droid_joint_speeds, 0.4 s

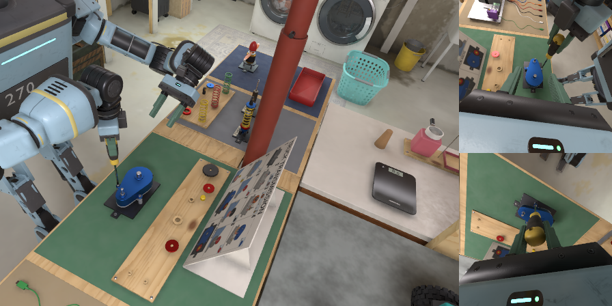R joints 109 22 -88 108 -84 92 -133, 391 -43 222, 2 0 -100, -64 76 -2, 32. L joints 69 31 -36 96 -78 89 -44, 468 89 270, -13 -78 -61, -99 16 -1, 55. Torso joints 498. Base. Camera 841 -521 884, -17 68 -71, 91 39 16

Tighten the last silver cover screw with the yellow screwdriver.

[-0.02, 0.00, -0.04, -0.01, -0.02, -0.03, 0.41, 1.00, 0.00, 0.00, 0.00, -0.01, 0.00, 0.00, -0.01, 0.50, 0.001, 0.000, 0.000, 0.000]
